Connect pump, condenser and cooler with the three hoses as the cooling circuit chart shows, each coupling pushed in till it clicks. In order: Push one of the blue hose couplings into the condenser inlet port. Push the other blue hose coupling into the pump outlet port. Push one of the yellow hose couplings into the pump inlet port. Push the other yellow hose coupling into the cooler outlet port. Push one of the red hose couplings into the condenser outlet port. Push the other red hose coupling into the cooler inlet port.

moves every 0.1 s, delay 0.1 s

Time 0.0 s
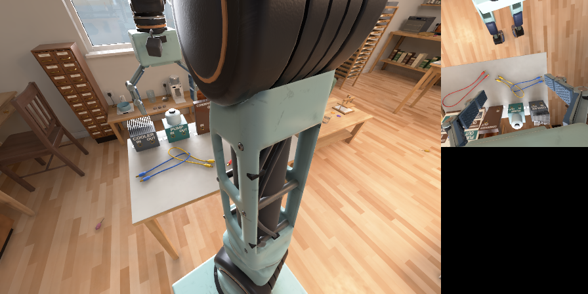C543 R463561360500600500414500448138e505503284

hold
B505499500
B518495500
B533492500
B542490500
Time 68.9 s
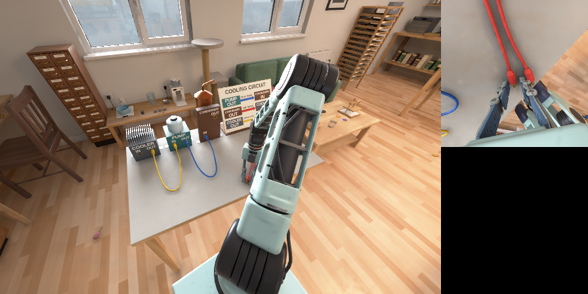C543 R534671375490596473594500466028e543536337

R504501511
R503501507500500500500
R501501503
R500501501
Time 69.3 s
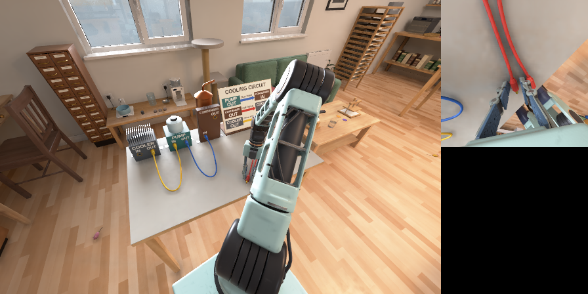C543 R535671378490595472594500466028e544538339

hold
R500501500500500500472
hold
hold
hold
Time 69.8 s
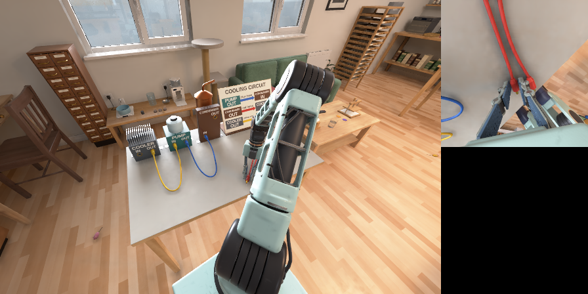C543 R535671378490596472594500466017e544539339

hold
hold
R499495502500501500500
R498487505500503500500
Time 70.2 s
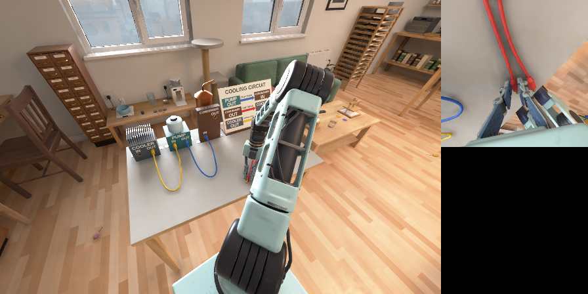C543 R535671378490595472594500465016e544538339

R497482508500507500500
R497483510500512500500
R497486513500516500500
R496487515500517500500
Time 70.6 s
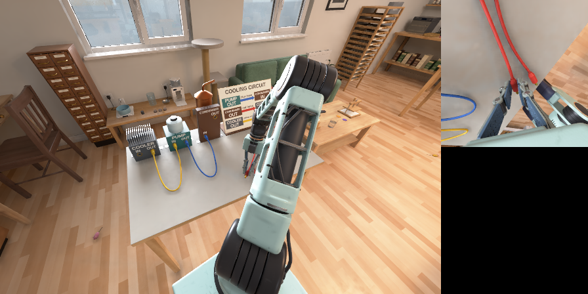C543 R534664383486596474587500450016e543536337

R495488517500518500500
R495489517500519500500
R496490518501518501500
R496491520501519501500
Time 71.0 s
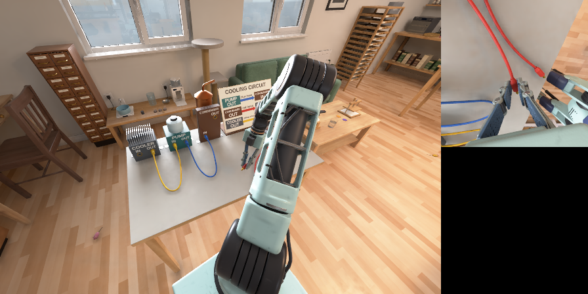C543 R532659390479596480570500429016e542535337

R496492519500519500500
R495493519500518500500
R495493520501518500500
R495493520501519500500
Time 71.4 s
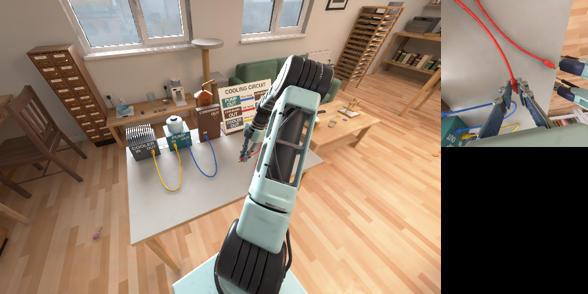C543 R530655399474596486547500412016e541536338

R494492520500519500500
R494492519500518500500
R494492518501518500500
R493491518501519500500
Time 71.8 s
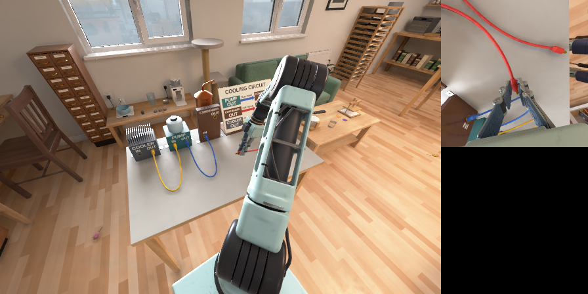C543 R527652407471596494521501402016e539536338

R492490517500519500500
R491490517500518500500
R490490516501518500500
R489489515501518500500
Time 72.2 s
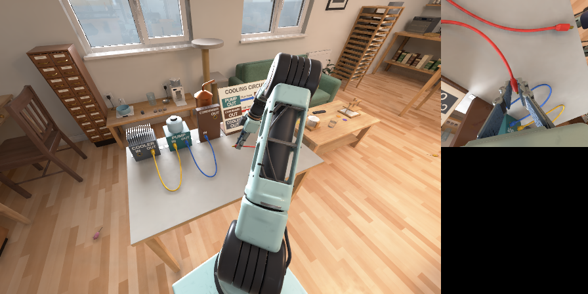C543 R523648415471596503492501400016e535534338

R488488513500518500500
R487487512500519500500
R486487511500519500500
R486487509500519500500
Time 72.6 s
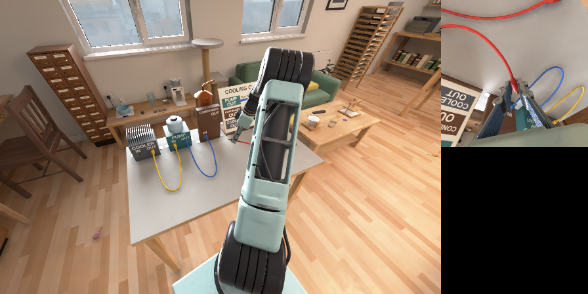C543 R518642420473596511465501406016e529530337

R485487508500518500500
R485486506500518500500
R485486506500518500500
R484487505500518500500
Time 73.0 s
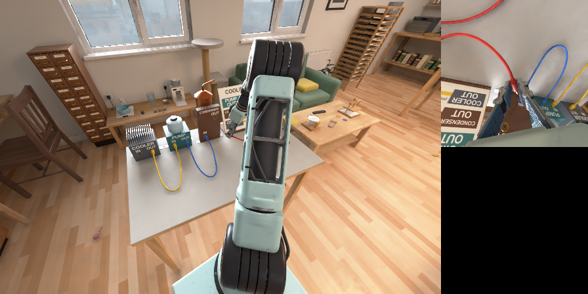C543 R512636423477596518440501420016e522526334

R484487507500518500500
R484488507500519500500
R485489509500519500500
R485491511500518500500
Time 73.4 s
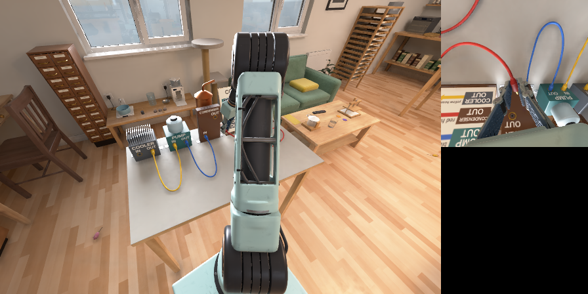C543 R505631426483596524420501439016e514524332

R486495514500517500500
R488501517500515500500
R490503519500511500500
R491503519
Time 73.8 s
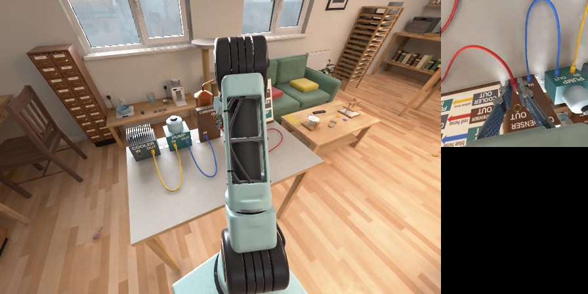C543 R499630434488596527409500459016e507527335

R494502515
hold
hold
hold
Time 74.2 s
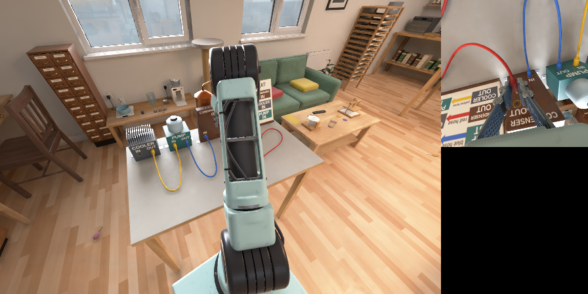C543 R498631438488596527409501459016e506530338

R500500500
hold
hold
R500500505499501500500
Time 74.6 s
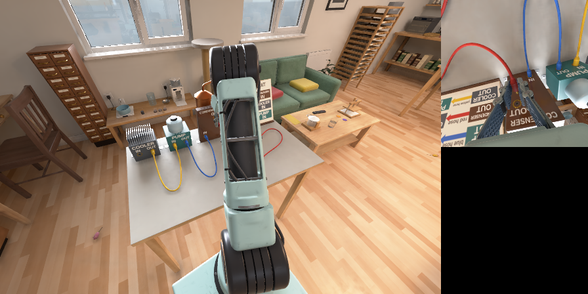C543 R498631438488596527409500459016e506530338

R499500510
R499501513499501500500
R500501514500502500500
R500500515
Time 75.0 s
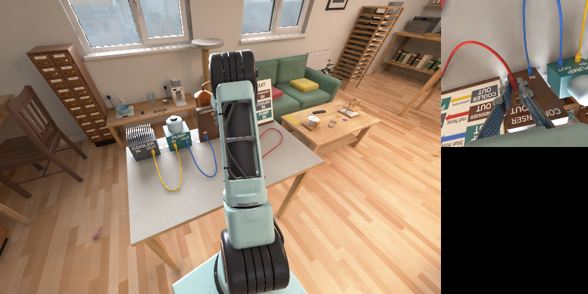C543 R498631443489596526408500461016e506534342

R498500514500501500500
R497500511
R496500508
R496500508
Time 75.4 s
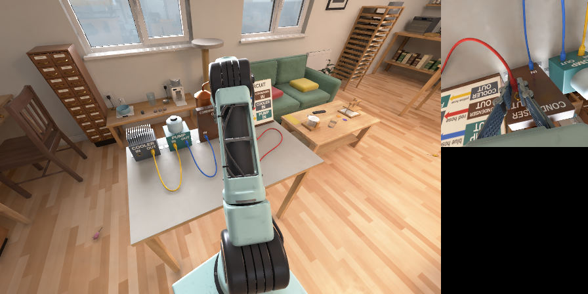C543 R496631448489596526408500462016e505539345

R496500508
R496500508
R496499509
R496499511502501501500
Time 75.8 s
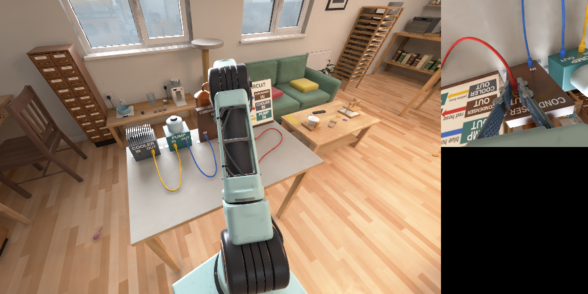C543 R495631451489596525408500462016e504543348

R496499512
R496498512503500501500
R495498514504500501500
R494498515
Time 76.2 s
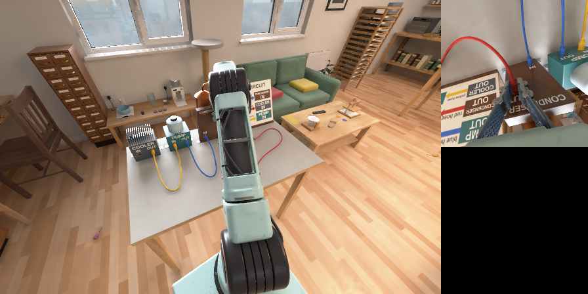C543 R494631453488596525408499461016e504545350

R495498513
hold
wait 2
R497499508502501500500
R499500503501501500512
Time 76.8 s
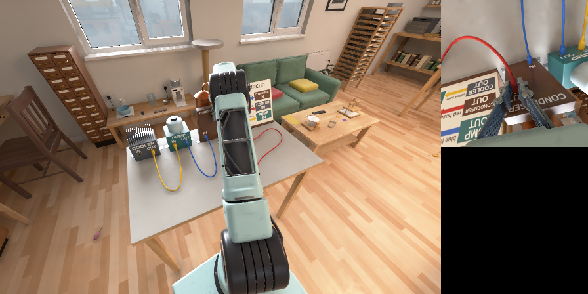C543 R494631453489596525408499461016e504545351

R499500502501501500500
hold
R500500499
R501498498
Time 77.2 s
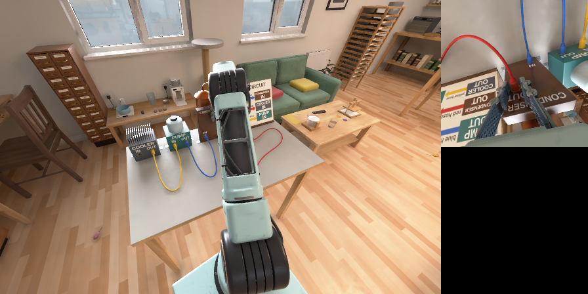C543 R494631453489596526408500462029e504544349

R503491494
R506483488500499500500
R509482482500494500500
R512488478500488500500
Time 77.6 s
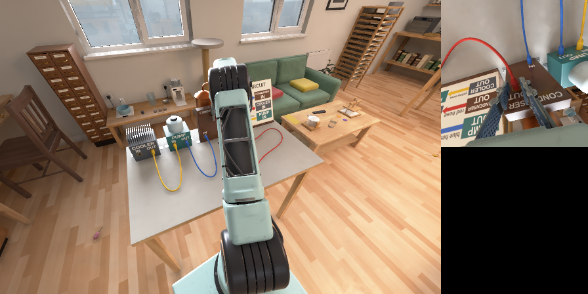C543 R496626449488596526408500460029e506538345

R513494476500484500500
R513499476499483500500
R513503476499482500500
R514506478500481500500
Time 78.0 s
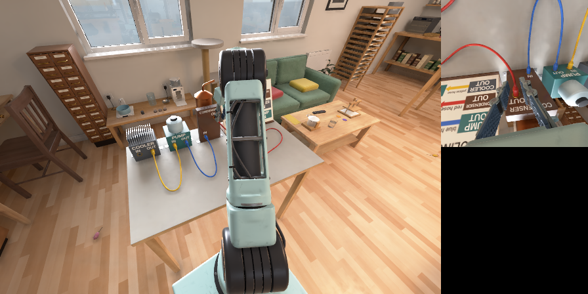C543 R502625438482596522422500437029e513530339

R514507478500481500500e513492492
R513508477499482500500
R513509477499482500500
R514510478499482500500
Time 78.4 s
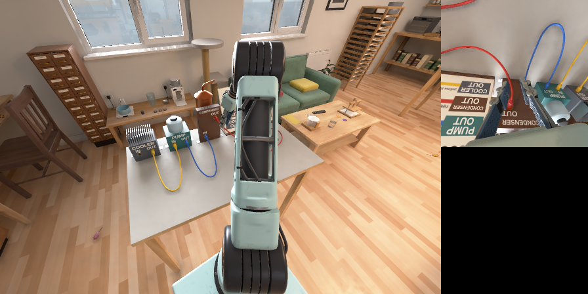C543 R507628429477596517440500420029e519527335

R514510478500482500500
R513509478500481500500
R514509478500482500500
R514510477499482500500
